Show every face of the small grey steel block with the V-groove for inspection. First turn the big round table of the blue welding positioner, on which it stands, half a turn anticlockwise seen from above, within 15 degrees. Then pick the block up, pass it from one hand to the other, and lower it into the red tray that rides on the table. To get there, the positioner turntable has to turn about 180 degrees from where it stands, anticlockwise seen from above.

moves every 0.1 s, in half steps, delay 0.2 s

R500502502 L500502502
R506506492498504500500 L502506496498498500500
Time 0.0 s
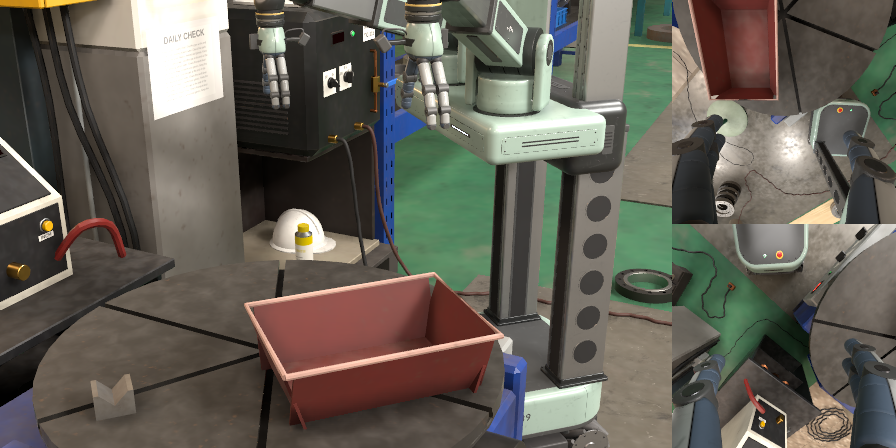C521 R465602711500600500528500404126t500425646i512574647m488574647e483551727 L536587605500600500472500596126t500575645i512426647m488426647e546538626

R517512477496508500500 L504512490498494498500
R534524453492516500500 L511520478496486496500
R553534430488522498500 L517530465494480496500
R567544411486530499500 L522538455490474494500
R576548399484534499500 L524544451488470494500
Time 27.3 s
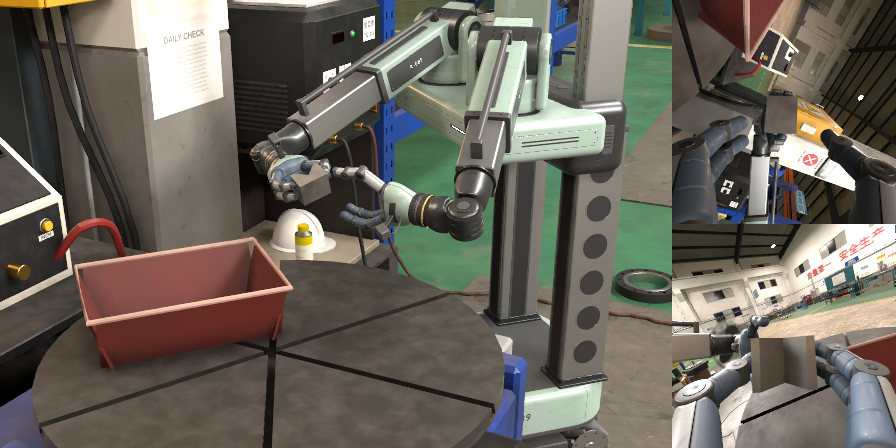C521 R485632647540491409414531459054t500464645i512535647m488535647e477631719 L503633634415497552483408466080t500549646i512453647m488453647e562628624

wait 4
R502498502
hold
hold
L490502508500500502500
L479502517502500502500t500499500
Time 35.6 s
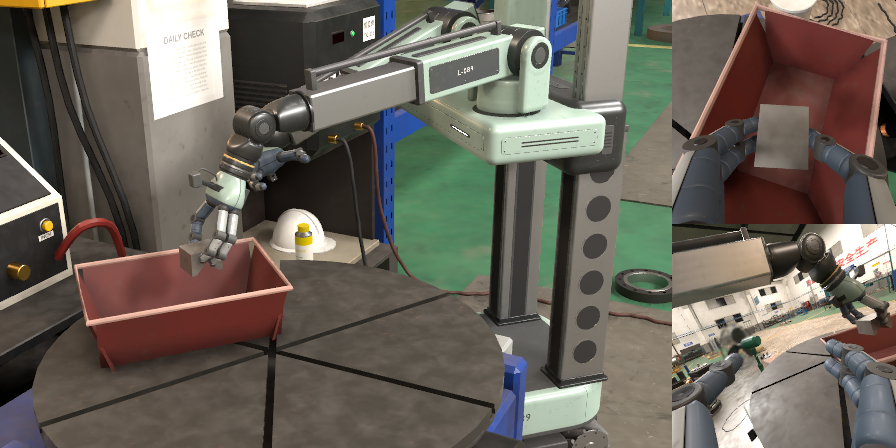C521 R470635679540489409414531459091t500446645i512553647m488553647e466635746 L438654606459587471442500581044t500530645i512469647m488469647e483600639

L502596502
L502584502
L502564502
L502544502
L502522502
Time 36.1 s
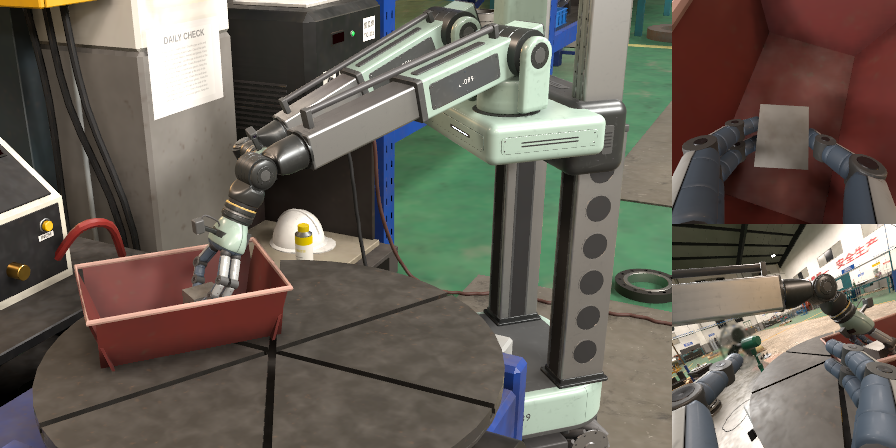C521 R470635679540489409414531459091t500446645i512553647m488553647e466635746 L438675606459587471442500581044t500530645i512469647m488469647e483618639

hold
hold
hold
L500500502t500481494i500517495m500518495
Lt500493499i500506499m500506499
L502498502t500501500i500499500m500499500
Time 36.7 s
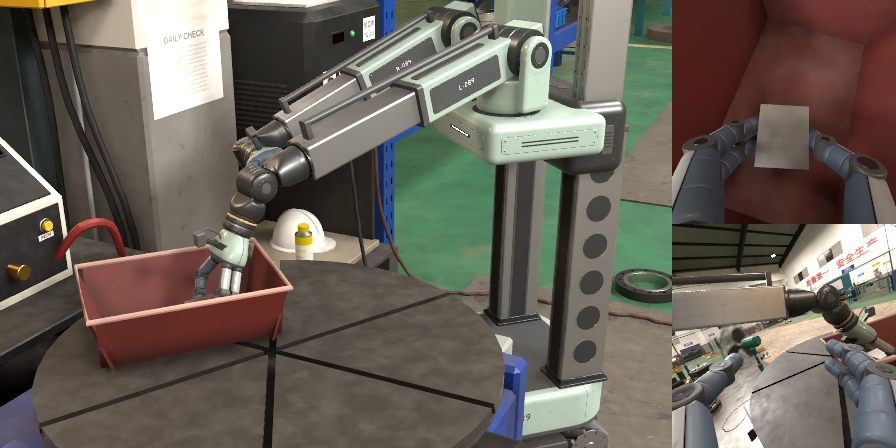C521 R470635679540489409414531459091t500446645i512553647m488553647e466635746 L438678606459587471442500581044t500530645i512469647m488469647e483621639

Lt500502500i500496500m500496500
L502496500t500504499i500494500m500494500
Lt500516500i500484500m500484500
Lt500518500i500488500m500488500
L500498502t500512500
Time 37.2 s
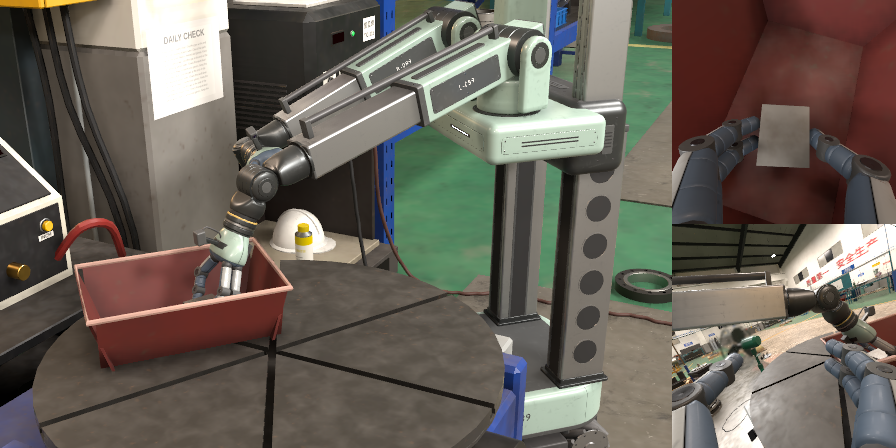C521 R470635679540489409414531459091t500446645i512553647m488553647e466635746 L438677606459586471441500581057t500537645i512463647m488462647e483620639

L500486502t500503500
L500470502
L500446500
L500426500
L500404500
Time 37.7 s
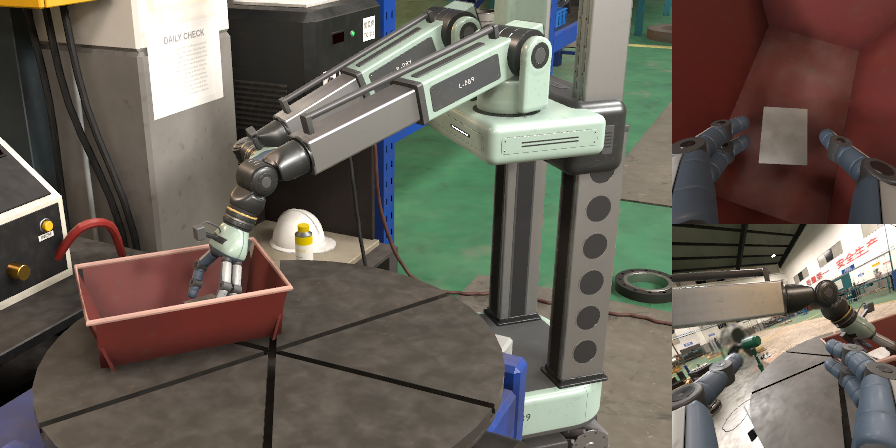C521 R470635679540489409414531459091t500446645i512553647m488553647e466635746 L438672606459587471442500581076t500548645i512454647m488454647e483616639

L500394502
L500386502
L500386502
L500392500
L500404500
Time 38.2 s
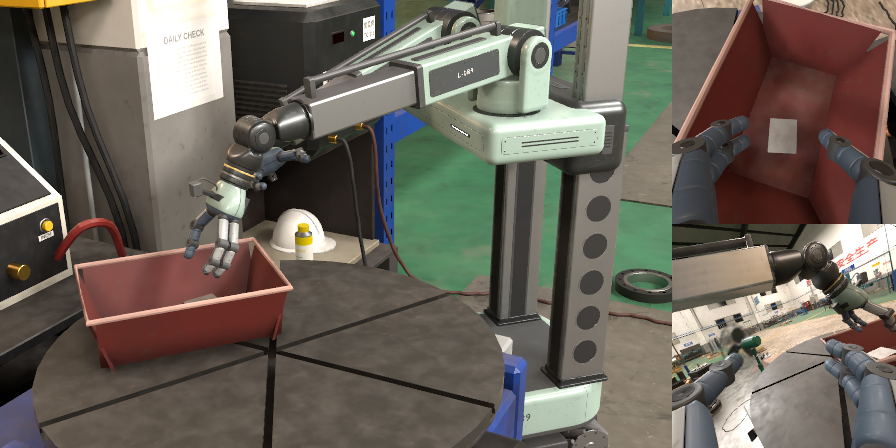C521 R470635679540489409414531459091t500446645i512553647m488553647e466635746 L438649606459587471442500581076t500548646i512454647m488454647e483597639

L500426500
L500446500
L500470500
hold
hold
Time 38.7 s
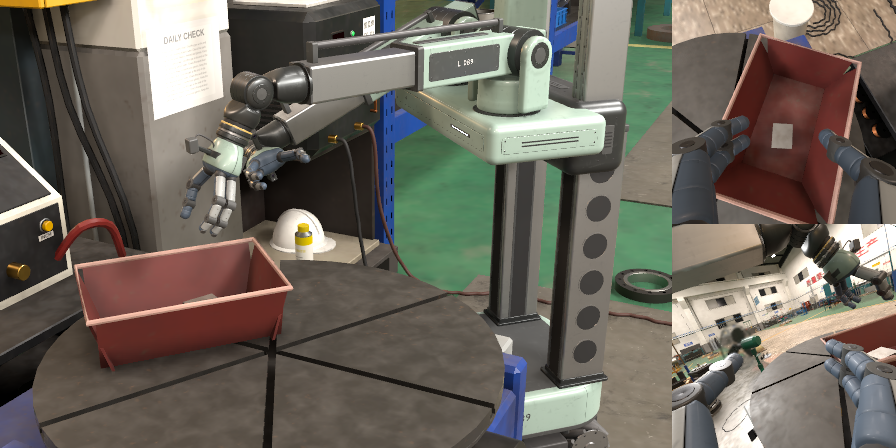C521 R470635679540489409414531459091t500446645i512553647m488553647e466635746 L438633606459587471442500581076t500548646i512454647m488454647e483583639

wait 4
L498502502
hold
hold
L500502500
hold
hold
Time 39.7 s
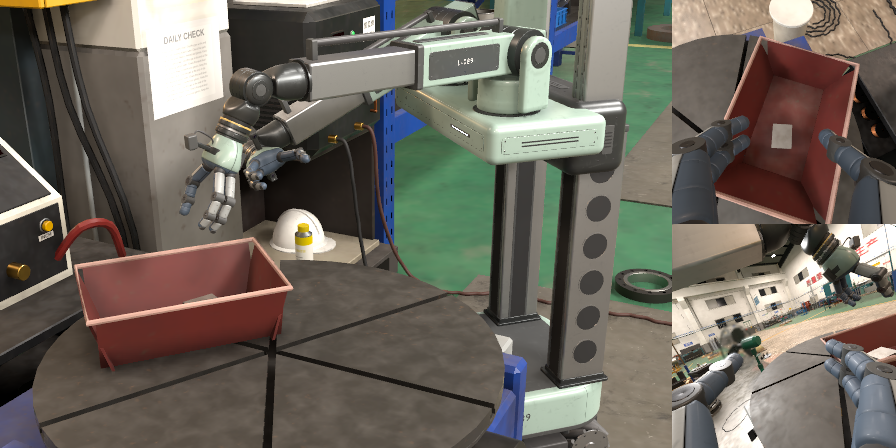C521 R470635679540489409414531459091t500446645i512553647m488553647e466635746 L438633606459587471442500581076t500548646i512454647m488454647e483583639

hold
hold
hold
hold
hold
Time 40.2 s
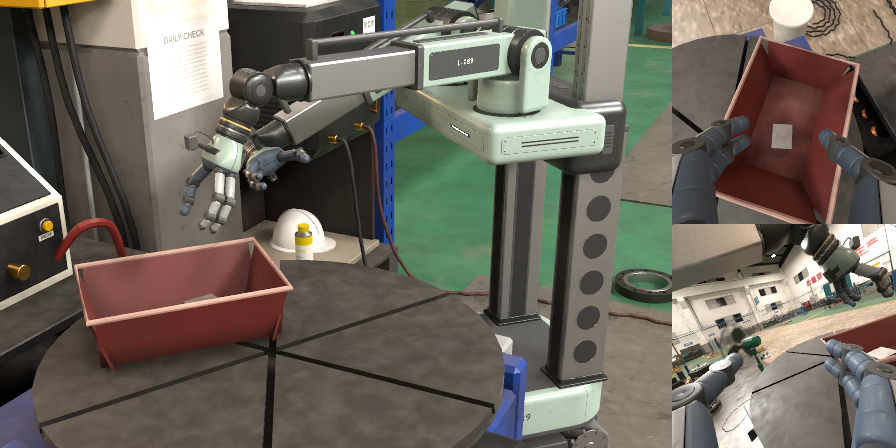C521 R470635679540489409414531459091t500446645i512553647m488553647e466635746 L438633606459587471442500581076t500548646i512454647m488454647e483583639

hold
hold
hold
hold
hold
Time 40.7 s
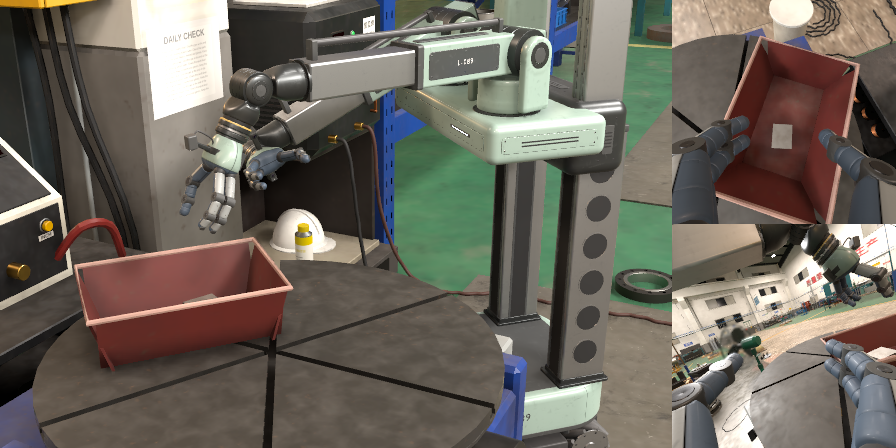C521 R470635679540489409414531459091t500446645i512553647m488553647e466635746 L438633606459587471442500581076t500548646i512454647m488454647e483583639

done
